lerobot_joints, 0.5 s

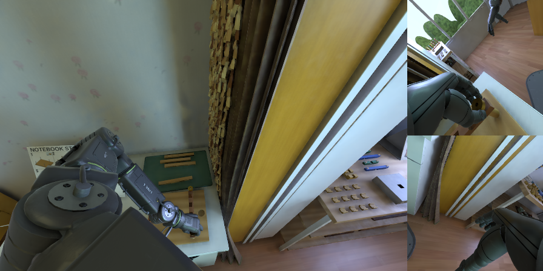R joints -25 38 -33 85 -10 -16 42, 222 -260 735, -9 -3 -100, 95 29 -10, 81, tips 13 -10 103, 18 89 104, 3 90 105, -11 90 102, -24 88 86. L joints 48 59 -126 108 -42 -22 91, 250 199 839, 1 0 -100, -55 84 0, 17, tips 13 -24 104, 20 -53 106, 5 -53 104, -8 -33 49, -18 -33 45. Torso joints 925. Base. Head 35 45. Camera 117 48 1598, 58 41 -70, 58 -81 0
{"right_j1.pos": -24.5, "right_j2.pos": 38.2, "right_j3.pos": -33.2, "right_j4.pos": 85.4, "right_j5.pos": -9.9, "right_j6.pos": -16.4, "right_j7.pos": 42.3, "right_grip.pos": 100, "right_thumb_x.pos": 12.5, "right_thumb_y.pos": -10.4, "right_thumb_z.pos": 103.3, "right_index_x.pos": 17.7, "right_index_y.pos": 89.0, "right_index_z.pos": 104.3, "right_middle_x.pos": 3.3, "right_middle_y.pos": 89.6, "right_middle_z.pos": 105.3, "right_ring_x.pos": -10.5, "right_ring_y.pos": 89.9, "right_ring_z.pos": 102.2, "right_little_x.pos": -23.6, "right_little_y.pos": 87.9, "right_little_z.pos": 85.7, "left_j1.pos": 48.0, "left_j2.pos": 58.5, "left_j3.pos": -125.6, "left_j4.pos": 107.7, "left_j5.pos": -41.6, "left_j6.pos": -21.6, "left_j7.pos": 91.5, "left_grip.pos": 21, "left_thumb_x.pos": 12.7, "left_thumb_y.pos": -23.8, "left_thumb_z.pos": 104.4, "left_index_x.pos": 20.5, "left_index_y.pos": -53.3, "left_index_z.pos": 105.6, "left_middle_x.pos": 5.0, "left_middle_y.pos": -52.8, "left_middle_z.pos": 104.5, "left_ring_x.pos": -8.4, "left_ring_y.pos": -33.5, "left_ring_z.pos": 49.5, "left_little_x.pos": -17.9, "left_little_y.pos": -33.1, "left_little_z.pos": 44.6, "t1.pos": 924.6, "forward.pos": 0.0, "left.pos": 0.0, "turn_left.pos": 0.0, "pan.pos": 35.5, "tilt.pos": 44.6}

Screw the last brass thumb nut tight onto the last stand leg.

{"right_j1.pos": -24.6, "right_j2.pos": 38.1, "right_j3.pos": -33.2, "right_j4.pos": 85.4, "right_j5.pos": -9.9, "right_j6.pos": -16.3, "right_j7.pos": 42.3, "right_grip.pos": 100, "right_thumb_x.pos": 12.5, "right_thumb_y.pos": -10.3, "right_thumb_z.pos": 103.3, "right_index_x.pos": 17.8, "right_index_y.pos": 89.0, "right_index_z.pos": 104.3, "right_middle_x.pos": 3.3, "right_middle_y.pos": 89.6, "right_middle_z.pos": 105.3, "right_ring_x.pos": -10.6, "right_ring_y.pos": 89.9, "right_ring_z.pos": 102.2, "right_little_x.pos": -23.6, "right_little_y.pos": 87.8, "right_little_z.pos": 85.8, "left_j1.pos": 62.0, "left_j2.pos": 49.3, "left_j3.pos": -132.5, "left_j4.pos": 97.3, "left_j5.pos": -55.5, "left_j6.pos": 19.9, "left_j7.pos": 72.5, "left_grip.pos": 2, "left_thumb_x.pos": 14.8, "left_thumb_y.pos": -41.0, "left_thumb_z.pos": 98.4, "left_index_x.pos": 18.7, "left_index_y.pos": -42.8, "left_index_z.pos": 102.5, "left_middle_x.pos": 5.0, "left_middle_y.pos": -48.3, "left_middle_z.pos": 102.5, "left_ring_x.pos": -8.4, "left_ring_y.pos": -34.1, "left_ring_z.pos": 48.3, "left_little_x.pos": -17.9, "left_little_y.pos": -34.0, "left_little_z.pos": 43.0, "t1.pos": 924.7, "forward.pos": 0.0, "left.pos": 0.0, "turn_left.pos": 0.0, "pan.pos": 35.3, "tilt.pos": 44.6}
